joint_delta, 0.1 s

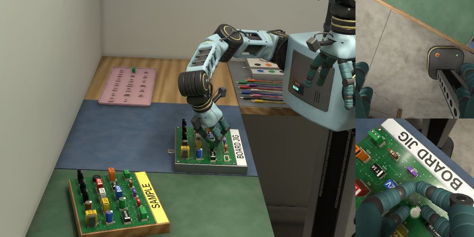R joints 105 -9 -117 46 -43 107 121, 446 8 76, -48 -16 -86, -32 95 0, 0, tips 19 -5 130, 19 8 130, -19 14 131, -19 -14 131. L joints 169 47 -146 73 -51 115 -80, 403 403 355, 0 0 -100, 0 -100 0, 112, tips 19 66 131, 19 -66 131, -19 -66 131, -19 66 131. Torso joints 632. Base. Camera 1200 1217 755, -42 -81 -40, -90 44 5

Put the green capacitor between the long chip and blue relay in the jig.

R493500497501496492498501t500501499i500497498m500495498r500506499 B500500500
